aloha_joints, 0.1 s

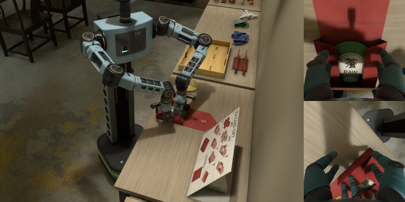R joints 79 2 -110 75 -88 69 80, 412 45 62, -12 1 -99, -98 13 12, 78, tips 19 -47 131, 19 47 131, -19 48 131, -19 -47 131. L joints 68 48 -99 108 -113 71 14, 403 176 50, 1 0 -100, 62 -78 0, 112, tips 19 66 131, 19 -66 131, -19 -66 131, -19 66 131. Torso joints 771. Base. Camera 1394 -669 1157, -65 42 -63, 53 85 2
[1.191, 0.843, -1.733, 1.893, -1.978, 1.238, 0.240, 1.00, 0.019, 0.066, 0.131, 0.019, -0.066, 0.131, -0.019, -0.066, 0.131, -0.019, 0.066, 0.131, 1.385, 0.042, -1.918, 1.304, -1.542, 1.210, 1.400, 0.70, 0.019, -0.047, 0.131, 0.019, 0.047, 0.131, -0.019, 0.048, 0.131, -0.019, -0.047, 0.131, 0.771, 0.000, 0.000, 0.000]

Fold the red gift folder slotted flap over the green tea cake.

[1.189, 0.840, -1.735, 1.889, -1.977, 1.238, 0.240, 1.00, 0.018, 0.066, 0.131, 0.019, -0.065, 0.131, -0.019, -0.066, 0.132, -0.019, 0.065, 0.131, 1.322, 0.006, -1.912, 1.176, -1.507, 1.205, 1.301, 0.69, 0.019, -0.047, 0.131, 0.019, 0.047, 0.131, -0.019, 0.044, 0.131, -0.019, -0.047, 0.131, 0.771, 0.000, 0.000, 0.000]
